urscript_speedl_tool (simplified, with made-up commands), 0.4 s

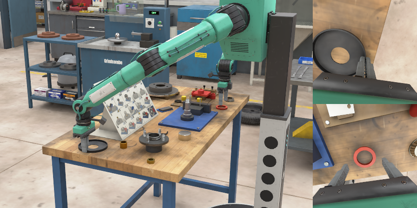R 392 763 2455, -1 100 0, 42 0 91, 90. L -315 795 1819, 0 100 0, -40 0 -91, 3. Base. Camera 806, 0 30 95, 100 0 0

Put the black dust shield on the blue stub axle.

right: speedl(in_tool([0.000, 0.000, 0.000, 0.00, 0.00, 0.00]), a=5)
right: rq_move(46)
left: speedl(in_tool([0.000, 0.001, -0.041, 0.00, 0.00, 0.00]), a=5)
left: rq_move(255)
set_base([0.000, 0.000, 0.000])
